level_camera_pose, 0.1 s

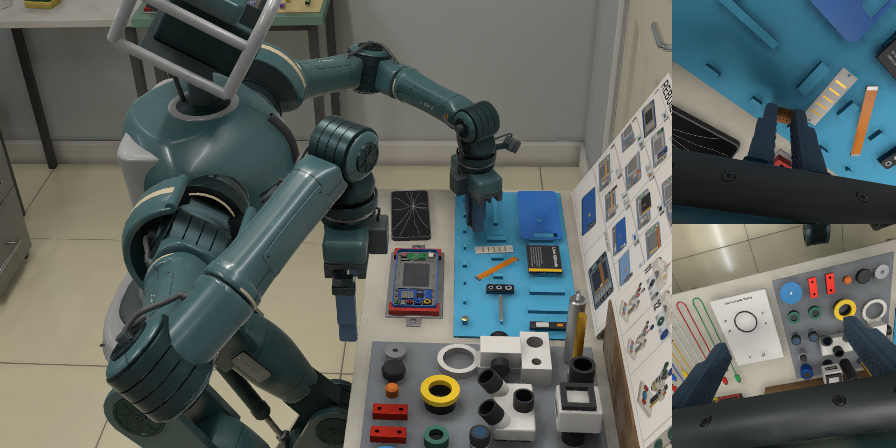R -24 734 896, 0 100 0, 11 0 99, 110. L 193 1017 1443, 1 100 0, 36 0 -93, 14. Base. Camera 1061, -3 57 82, 100 6 0
R494684474500600500511500599110 L548754611501600500536500407014 B500500500

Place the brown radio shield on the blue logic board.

L542754601500600500526500403012
